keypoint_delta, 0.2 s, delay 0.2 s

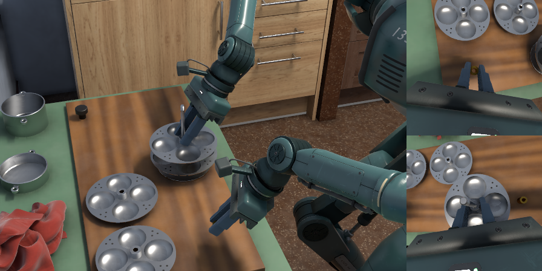R -42 737 972, -53 82 -23, -39 0 92, 25. L 27 765 738, -57 82 5, 9 0 100, 17. Base. Camera 1611, 0 60 80, 100 0 0

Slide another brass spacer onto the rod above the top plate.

R520473519510501479493501516 L479452563502500496501500528 B500500500
